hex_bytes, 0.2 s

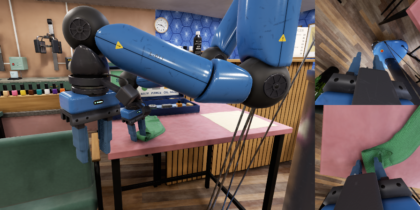R -77 292 662, 10 99 12, 65 -16 74, 38. L -129 177 327, -6 100 5, 68 0 74, 38. Base. Camera 309, 0 25 97, 100 0 0

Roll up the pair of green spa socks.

80782D81F800800800FFC800800800800800800980800800800
